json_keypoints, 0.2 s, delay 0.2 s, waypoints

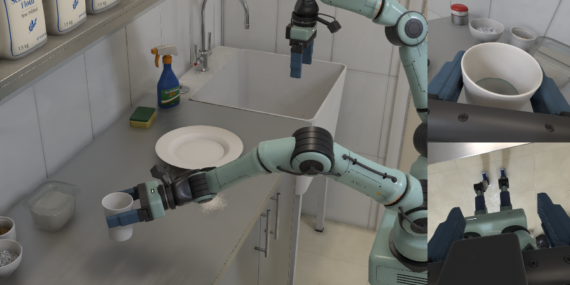R 348 -104 320, 0 0 -100, 0 -100 0, 94. L 645 447 115, 82 55 -17, 56 -83 0, 76. Camera -82 1542 1037, 34 -80 -49, -92 -39 0
{"right": {"points": [347.8, -104.4, 440.3, 348.2, -47.4, 320.3, 348.1, -161.4, 320.3]}, "left": {"points": [547.1, 380.6, 136.0, 671.9, 406.8, 115.2, 618.5, 486.3, 115.4]}}

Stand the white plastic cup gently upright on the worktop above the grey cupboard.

{"right": {"points": [348.0, -104.7, 440.5, 348.0, -47.7, 320.6, 348.0, -161.7, 320.5]}, "left": {"points": [546.4, 376.3, 143.8, 670.3, 404.5, 123.3, 617.8, 481.4, 123.5]}}
